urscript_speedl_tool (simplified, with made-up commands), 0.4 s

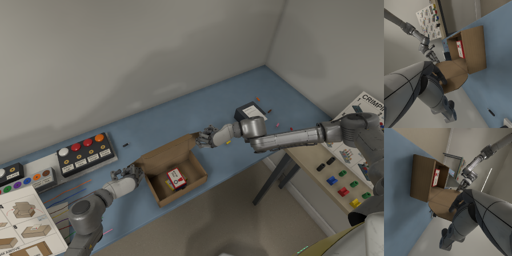R 53 765 561, -72 40 57, -63 0 -78, 30, tips 14 19 122, 17 83 123, 7 47 80, -11 44 71. L -233 765 389, -18 39 90, -98 0 -20, 30, tips 14 -19 122, 17 -82 124, 6 -47 81, -11 -43 71. Base. Camera 927, 1 79 61, 100 -2 0

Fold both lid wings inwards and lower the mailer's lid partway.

right: speedl(in_tool([-0.009, 0.012, 0.012, -0.12, -0.20, -0.04]), a=5)
right: rq_move(182)
right: set_thumb([0.000, 0.000, 0.000])
right: set_index([0.000, 0.000, 0.000])
right: set_middle([0.000, 0.000, 0.000])
right: set_ring([0.000, 0.000, 0.000])
left: speedl(in_tool([-0.005, -0.008, 0.011, 0.14, -0.17, 0.06]), a=5)
left: rq_move(181)
left: set_thumb([0.000, 0.000, 0.000])
left: set_index([0.000, 0.000, 0.000])
left: set_middle([0.000, 0.000, 0.000])
left: set_ring([0.000, 0.000, 0.000])
set_base([0.000, 0.000, 0.000])
